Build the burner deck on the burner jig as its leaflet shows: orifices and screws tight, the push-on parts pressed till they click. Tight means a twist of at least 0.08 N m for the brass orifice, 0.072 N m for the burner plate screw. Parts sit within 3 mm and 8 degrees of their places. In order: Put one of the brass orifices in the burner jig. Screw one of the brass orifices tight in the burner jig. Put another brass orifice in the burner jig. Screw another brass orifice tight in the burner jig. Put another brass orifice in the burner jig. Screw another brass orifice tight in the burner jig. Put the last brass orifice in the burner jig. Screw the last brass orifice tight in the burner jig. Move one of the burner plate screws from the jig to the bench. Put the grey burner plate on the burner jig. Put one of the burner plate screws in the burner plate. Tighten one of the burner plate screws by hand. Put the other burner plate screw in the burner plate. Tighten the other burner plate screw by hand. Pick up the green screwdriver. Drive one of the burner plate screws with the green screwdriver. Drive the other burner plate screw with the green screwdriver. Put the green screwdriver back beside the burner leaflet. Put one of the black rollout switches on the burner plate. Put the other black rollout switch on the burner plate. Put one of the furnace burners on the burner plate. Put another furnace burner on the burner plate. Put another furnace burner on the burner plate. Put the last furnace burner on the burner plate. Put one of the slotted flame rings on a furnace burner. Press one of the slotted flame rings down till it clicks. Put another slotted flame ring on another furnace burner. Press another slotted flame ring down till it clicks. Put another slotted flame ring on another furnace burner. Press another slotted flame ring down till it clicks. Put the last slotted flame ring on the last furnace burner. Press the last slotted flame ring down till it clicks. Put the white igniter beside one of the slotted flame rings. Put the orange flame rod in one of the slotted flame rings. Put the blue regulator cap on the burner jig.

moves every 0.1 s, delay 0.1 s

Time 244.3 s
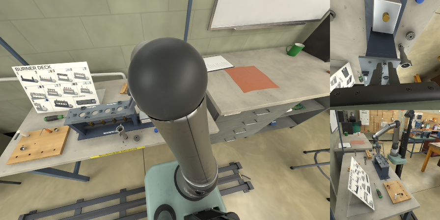C553 R455617344456588480544502410014e503523279

R500503500510499476500
R500503500510500478500
R500502500507500484500
R500501500504500490500e484507490
R501501500502500495500
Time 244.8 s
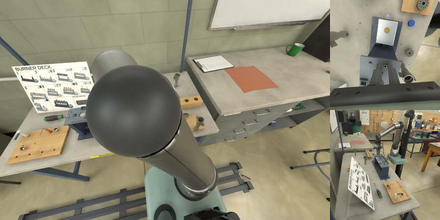C553 R455618344495600498545500411014e494526269

hold
hold
hold
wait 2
R500500500500500500486
hold
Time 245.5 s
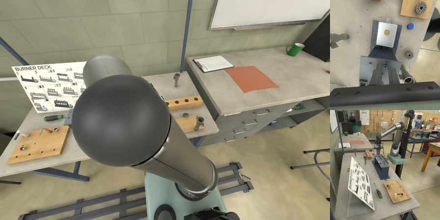C553 R455618344500600500545500411014e491527268

hold
R500500500
R500500500500503500500
R500500500500515500500
R500500500500528500500e489506492
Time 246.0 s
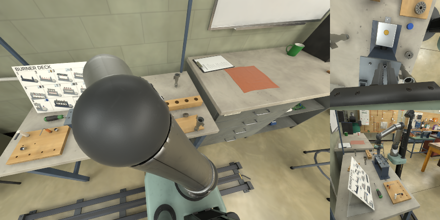C553 R456618344500600499544500410008e491527268

R500500500500540500500
R500500500500547500500e479512487
R500500500500550500500
R500500500500551499500e475516487
R500500500500550499500
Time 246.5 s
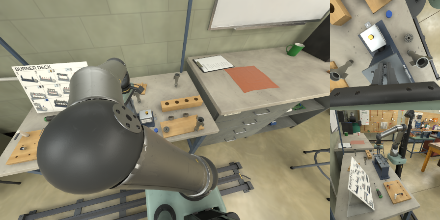C553 R456618344499600500468500405008e482532262

R500500499500550500500e475520489
R500500499500551500500
R500500499500551500500e475523491
R500500499499550500500
R500500499499550500500e478524495
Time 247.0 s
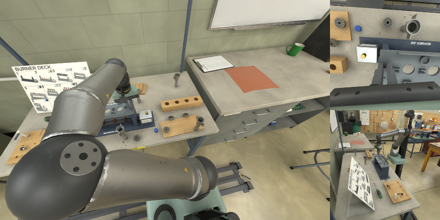C553 R456619344500600500403500474008e468544255

R500500499500551500500
R499500499500550500500e480525496
R499500499500543500500
R499500499500534500500
R499500499499519501500
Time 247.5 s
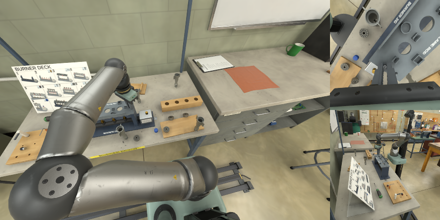C553 R456618344500600500421500562008e457557253

R499500499499506501500
hold
hold
R499500499500499500510
R499500499500499500506
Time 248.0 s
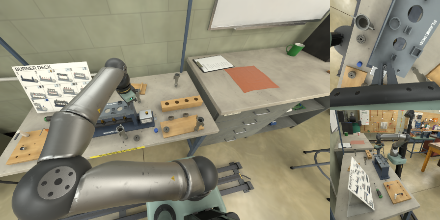C553 R456618344500600500434500575008e456558253

hold
hold
R500500500500492500500e501498501
R500500500500477500500
R500500500500464500500
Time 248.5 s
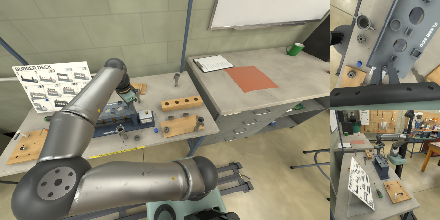C553 R456619344500600500430500571014e456558253

R500500500500454500500e517479503
R500500500500449500500
R500500500500448500500e521476505
R501499500500448500500
R500500500500448500500e523477508
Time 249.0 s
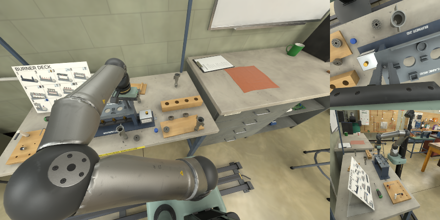C553 R455619344500600500400500492014e466546255

R500500500500448500500
R500500500500447500500e524480510
R500499500500448500500
R500500500501448500500e524483511
R500500501501448500500
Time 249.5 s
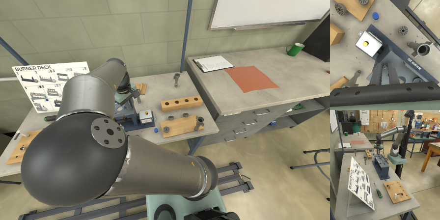C553 R456619344500600499454499411014e480534261

R500500500500448500500e523486513
R500499500500448500500
R500499500500448500500e519490512
R500500500500448500500
R500500500500448500500e515494510
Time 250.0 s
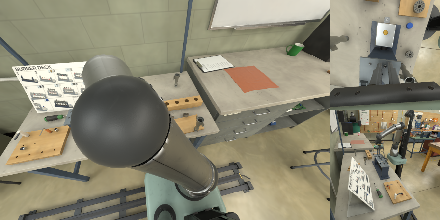C553 R456619344500600500551500414014e492527268

R501500500500448500500
R500500500500448500500
R500500500500452501500e510497507
R500500500500459501500
R499500500500472500500
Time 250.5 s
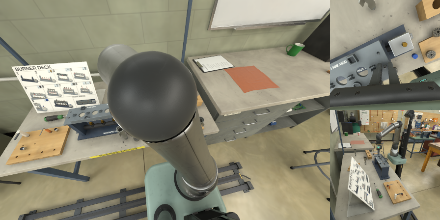C553 R456618344500600500600500495014e499524273

R500500500500487500500
hold
R500500500
R500500501500501500486
R500500500
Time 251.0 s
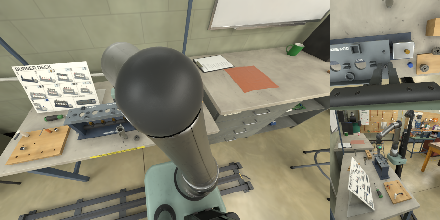C553 R456618344500600500598500521014e501523274

hold
hold
R499500500500502500500
R499500500500515500500
R499500500500530500500
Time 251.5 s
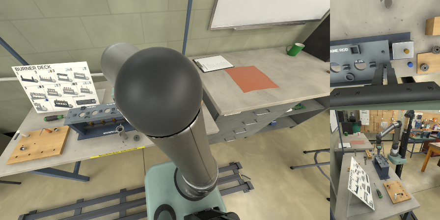C553 R456618344500600500599500516008e501523274

R499500500500542500500e491503492
R499500500500549500500
R499500500500552500500e487504490
R499500500500553500500
R499500500500553500500e483507488
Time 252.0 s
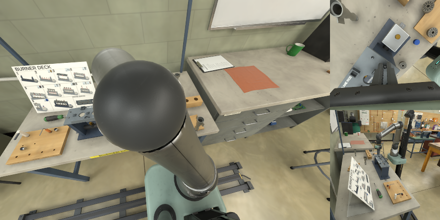C553 R456619344500600500576500435008e496525271

R499500500500553500500
R499500500500553500500e479510487
R499500500500553500500
R499500500500553500500e476515486
R499500500500553500500
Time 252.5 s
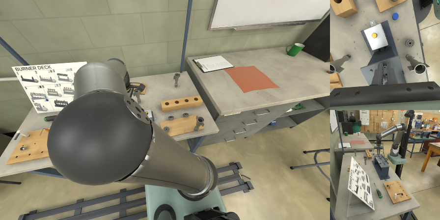C553 R456619344500600500485500401008e486530264

R499500500500553500500e474519487
R499500500500552500500
R499500500500552500500e474522489
R499500500500553500500
R499500500500553500500e475524492
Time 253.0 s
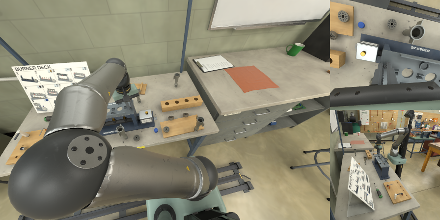C553 R456618344500600500408500460008e472540257

R499500500500552500500
R499500500500552500500e478525495
R499500500500551500500
R499499500500545500500e482522497
R499499500500535500500
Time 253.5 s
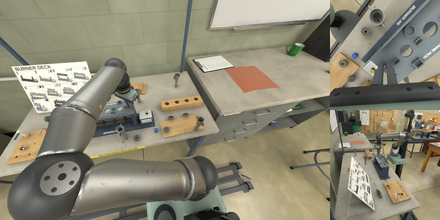C553 R456619344500600500417500555008e460554254

R499499500500520500500
hold
hold
R499499500500500500510
R499499500500500501506
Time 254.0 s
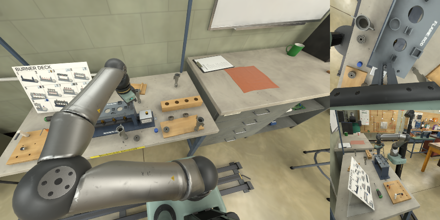C553 R456619344500600500434500575013e456559253

R500500500500497501500
R501500500500484500500
R501500500500470500500e510488500
R501500500500458500500
R500500500500451500500
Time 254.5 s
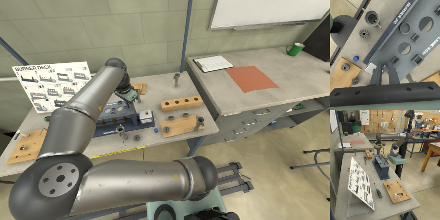C553 R456618344500600500413500550014e458555254

R500499500500449500500e520476503
R500500500501448500500
R500500500501447500500e522477506
R500500500500448500500
R500500500500448500500e524479510
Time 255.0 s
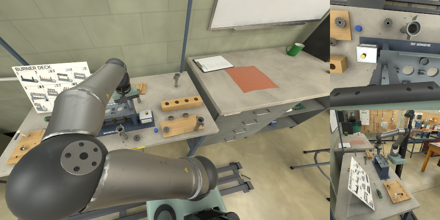C553 R456619344500600500411500453014e470542256

R500499500500448500500
R500500500500448500500
R500500500500448500500e524484512
R500500500500448500500
R499500500501448500500e521488512
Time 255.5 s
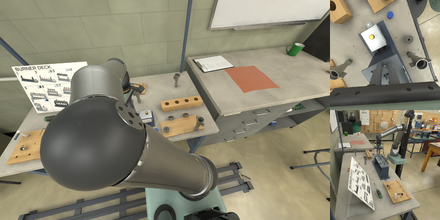C553 R456619344500600499492499400014e484531263

R501499501501448500500
R500500500500448500500e518491512
R500500500500448500500
R500500500500448500500e514495510
R500499500500448500500
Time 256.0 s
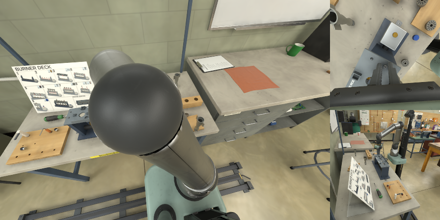C553 R456619344500600500580500441014e495525270

R499500500500449500500
R500500500500455501500e508497506
R500500500500464500500
R500500499500480500500
R501500500500494500500
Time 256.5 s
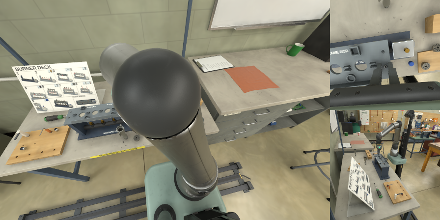C553 R455618344500600500598500519014e500524274

R500500500
hold
hold
R500500500500500500486
hold
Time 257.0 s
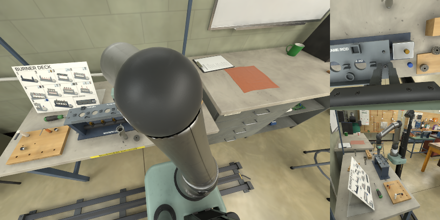C553 R456618344500600500598500521010e501523274

hold
hold
R499500500500503500500
R499500500500515500500
R499500500500529501500
R499500500500542501500e492503493
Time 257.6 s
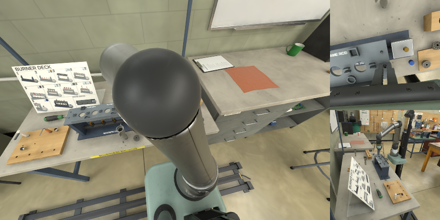C553 R456618344500600500600500505008e500524274

R499500500500549500500
R499500500500552500500e487505490
R499500500500553500500
R499500500500553500500e483507489
R499500500500553500500
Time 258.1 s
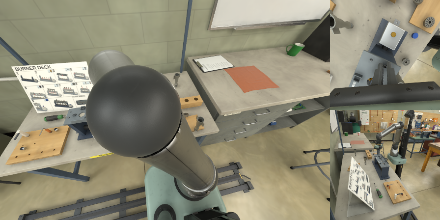C553 R456618344500600500562500421008e495526270

R499500500500552500500e480510487
R499500500500552500500
R499500500500553500500e476514487
R499500500500553500500
R499500500500553500500e474518487
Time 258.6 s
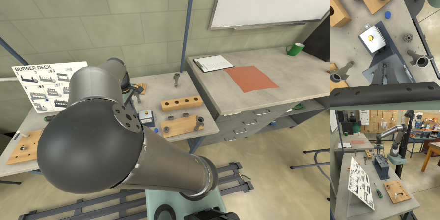C553 R456619344500600500466500406008e483532262

R499500500500552500500
R499500500500552500500e474522489
R499500500500553500500
R499500500500553500500e475524491
R499500500501552500500
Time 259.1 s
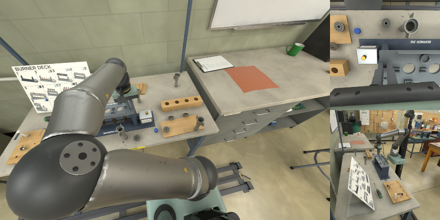C553 R456619344500600499402500480008e469543256

R499500500501552500500e478526494
R499500500500551500500
R499500500500545500500e482522499
R499500500500536501500
R499500500500520501500
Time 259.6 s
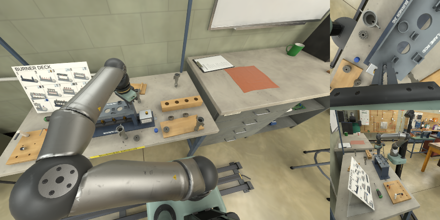C553 R456619344500600500425500566008e458556253

R499500500500506500500
hold
hold
R499500500500499501510
R499500500500499501506
hold
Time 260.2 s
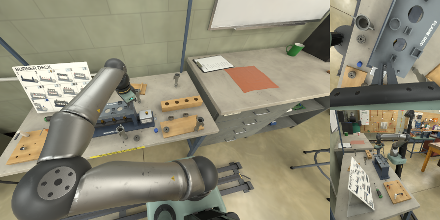C553 R456619344500600500434500575008e456558253

hold
hold
hold
R501500500500492500500
R501500500500478500500e507491501
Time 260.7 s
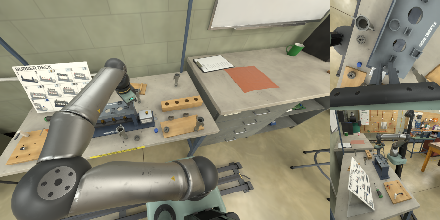C553 R455619344500600500433500574014e456558253

R501500500500464500500
R500500500500454500500e517479503
R500499500500449500500
R500500500500448500500e521476505
R500500500500447500500
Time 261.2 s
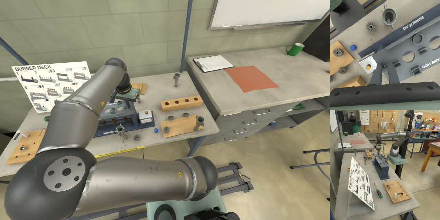C553 R456618344499600500401500513014e464548254

R500500500500447500500e523477507
R501499500500448500500
R500500500501448500500
R500500500501448500500e524482510
R500500500500448500500
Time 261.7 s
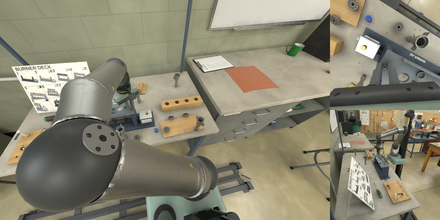C553 R456619344500600500437500422014e478535260

R500500500500448500500e523485513
R500499500500448500500
R499500499500448500500e520489512
R500500501500448500500
R500500500501448500500e518492511
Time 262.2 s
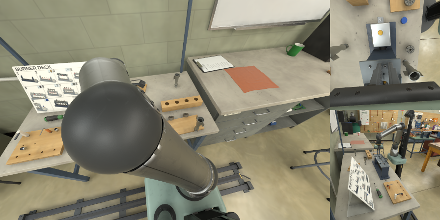C553 R456619344500600499532500405014e490528267

R500499500501448500500
R500500499500448500500e514495509
R500500501500448500500
R500500500500452500500
R501500500500459500500e507497505
